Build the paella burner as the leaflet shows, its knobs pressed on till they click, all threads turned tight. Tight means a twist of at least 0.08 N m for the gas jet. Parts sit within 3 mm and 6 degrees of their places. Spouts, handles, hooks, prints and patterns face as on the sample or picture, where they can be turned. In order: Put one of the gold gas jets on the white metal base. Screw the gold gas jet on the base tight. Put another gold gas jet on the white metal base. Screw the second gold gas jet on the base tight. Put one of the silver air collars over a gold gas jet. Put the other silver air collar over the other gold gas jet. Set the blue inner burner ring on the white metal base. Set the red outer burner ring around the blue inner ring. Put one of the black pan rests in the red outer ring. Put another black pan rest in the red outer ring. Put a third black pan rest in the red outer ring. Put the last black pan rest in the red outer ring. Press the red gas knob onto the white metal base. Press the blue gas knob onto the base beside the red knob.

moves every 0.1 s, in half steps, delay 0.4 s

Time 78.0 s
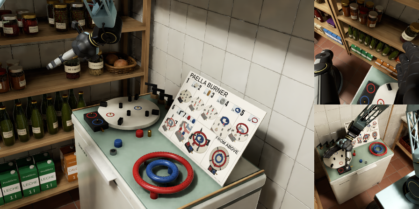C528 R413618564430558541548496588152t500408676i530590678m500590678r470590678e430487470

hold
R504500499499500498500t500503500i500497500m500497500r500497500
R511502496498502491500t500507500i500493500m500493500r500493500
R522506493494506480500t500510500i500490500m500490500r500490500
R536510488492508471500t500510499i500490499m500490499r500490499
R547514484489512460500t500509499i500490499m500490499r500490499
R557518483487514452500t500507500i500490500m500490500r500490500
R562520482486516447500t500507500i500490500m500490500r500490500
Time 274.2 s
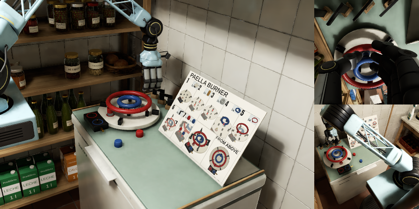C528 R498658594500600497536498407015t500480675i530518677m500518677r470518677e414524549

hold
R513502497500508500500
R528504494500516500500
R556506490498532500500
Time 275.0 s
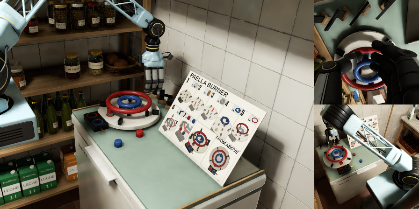C528 R503658593500600497526497403018t500478676i530519678m500520678r470520678e417527550

R591520487498556500500
R566518489499540498500
R543512494500526498500
R519506498
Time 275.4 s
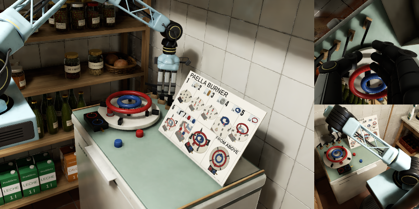C528 R524661590498600494483494402018t500478676i530519678m500520678r470519678e431541552

hold
hold
hold
R500504498
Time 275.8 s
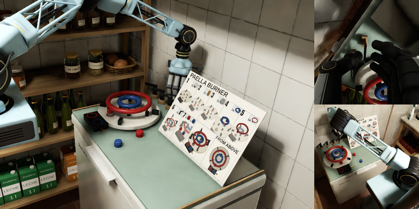C528 R534664589497600494463493407018t500478676i530519678m500520678r470519678e439549551

R500510498
R501520496
R500530498
R500536498
R500534500e500526508
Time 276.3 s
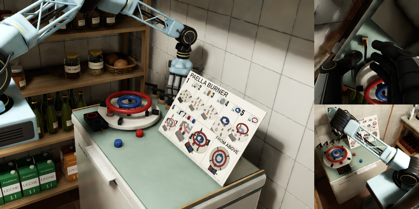C528 R534665589497600494463493407018t500478676i530519678m500520678r470519678e439549551

R500524498e498520508
R500514500e499512504
Re500502500
hold
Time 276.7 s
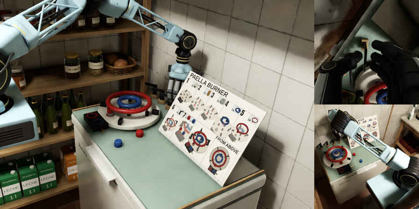C528 R534671589497600494463493407018t500478676i530519678m500520678r470519678e440553552

hold
R500500500
hold
Rt500515497m500490497
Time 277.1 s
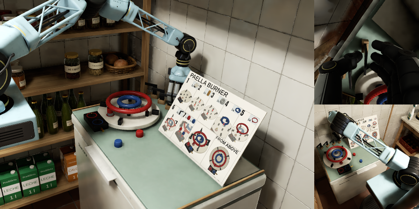C528 R534673589497600494463493407018t500478676i530519678m500520678r470519678e440555552

hold
Rm500490497
Rt500509498m500491498
Rt500512496
Rt500516494m500490497
Rt500517493m500489496
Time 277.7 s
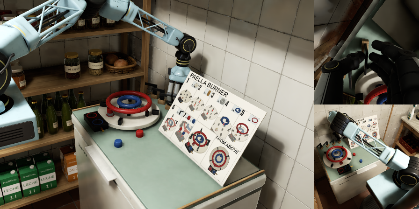C528 R534673589497600494463493407002t500488674i530519678m500514676r470519678e440555552

Rt500518492
Rt500518491
Rt500518489
hold
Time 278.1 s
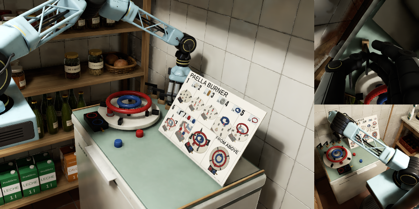C528 R534673589497600494463493407000t500492675i530519678m500515677r470519678e440555552

hold
R499496496
R500490498
R500478500
R500462500
R500446498
R500440498
R500456500498500500500t500493503
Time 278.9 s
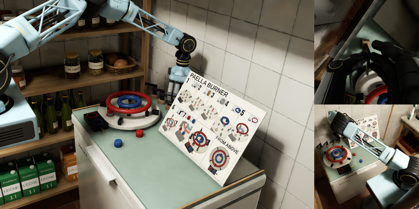C528 R534673589497600494463493407000t500494673i530519678m500517679r470519678e440555552

R500470500
R498486500t500494503
R500494500
hold
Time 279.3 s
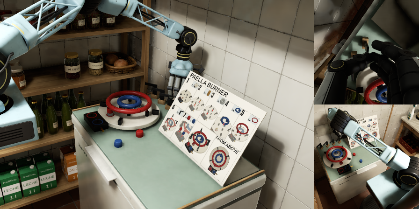C528 R535662589498600494463493407000t500499670i530519678m500516678r470520678e438549551

hold
hold
R496502499t500485504i500499500m500506501r500499500
R491504502t500483504i500500501m500507501r500500501
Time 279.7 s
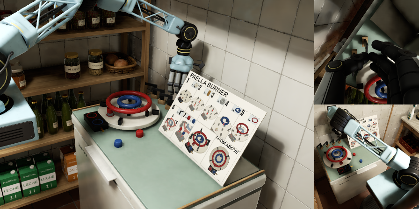C528 R534660589498600493463493407000t500495672i530519678m500513678r470520678e438548551

R487508503t500487503i500501500m500507501r500501500
R483510504i500501500r500501500
R483512504r500500499
R483510504
R487506503
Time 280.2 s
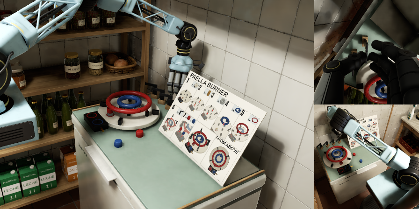C528 R533661590498600493463493407011t500483675i530519678m500517678r470520678e437548552

R491504502
hold
hold
hold
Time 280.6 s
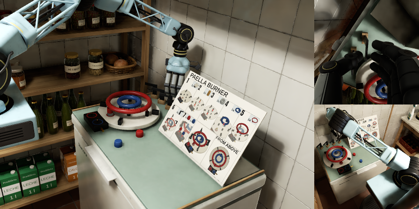C528 R530663591498600493463493407017t500479676i530520678m500520678r470519678e435547553

R500502498
R499508496502500500500
R499520494
R499528494502498500500
R499536498
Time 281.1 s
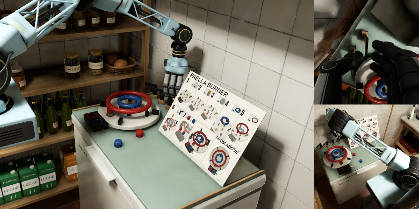C528 R529664591498600493463493407017t500479676i530520678m500520678r470519678e434547553

R498536500
R498526500
R500514498
hold
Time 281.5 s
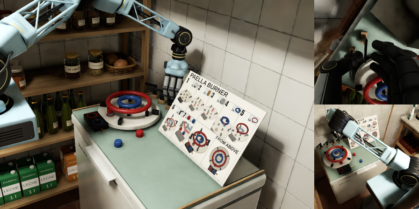C528 R529668590497600494464494407017t500479676i530520678m500520678r470519678e435549553

hold
R502500500
hold
R500500500
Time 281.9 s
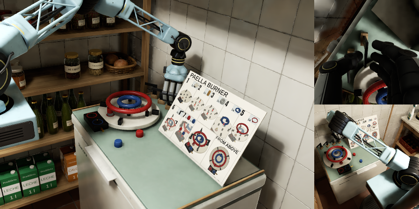C528 R529673590497600494464494407017t500479676i530520678m500520678r470519678e436551553

Rt500503500i500496500m500496500r500498501
Rt500505500i500495500m500494500r500496501
Ri500495500r500496500
Rt500505500i500494500m500494500r500494500
Rt500505500i500494500m500494500r500494500
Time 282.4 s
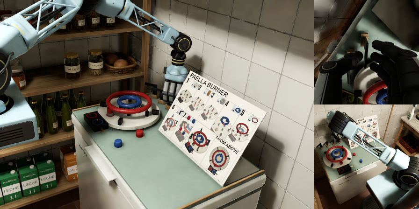C528 R529673590497600494464494407017t500479676i530520678m500519678r470519678e436551553

Rt500500501i500494500m500494500r500495500
Rt500499500i500494500m500498500r500494500
Rt500504498i500499499m500498499r500499499
Rt500510496i500498498m500496498r500497498
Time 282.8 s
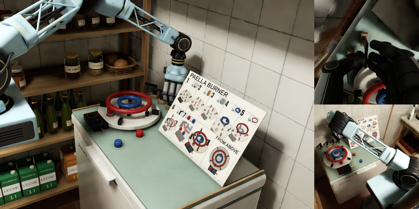C528 R529673590497600494464494407005t500484676i530513678m500513678r470514678e436551553

Rt500515494i500496497m500494497r500496497
Rt500515494i500494498m500493497r500494498
Ri500493497
hold
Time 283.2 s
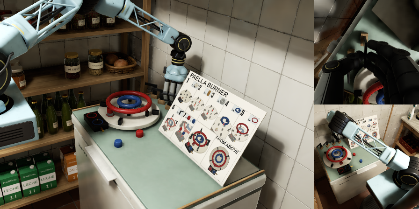C528 R529673590497600494464494407002t500484676i530510678m500510678r470510678e436551553

hold
R500496500
R500490500
R500484498
